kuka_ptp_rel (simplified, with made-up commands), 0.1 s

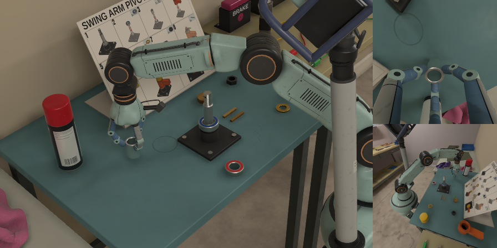R joints -40 39 53 -7 81 -65, 476 395 78, 1 -1 -100, -28 96 -1, 34, tips 0 -26 146, 21 12 146, -22 12 146. Torso joints 247. Base. Camera -506 1112 1104, 56 -53 -63, -72 -70 -5

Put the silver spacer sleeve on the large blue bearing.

PTP_REL {A1 0.06, A2 -3.34, A3 3.45, A4 0.00, A5 -0.12, A6 -0.04}
GRIP(18.9)
SET_thumb({thumb_x 0.0, thumb_y 1.5, thumb_z -1.0})
SET_index({index_x -2.0, index_y -1.0, index_z -1.0})
SET_middle({middle_x 2.1, middle_y -1.4, middle_z -1.0})
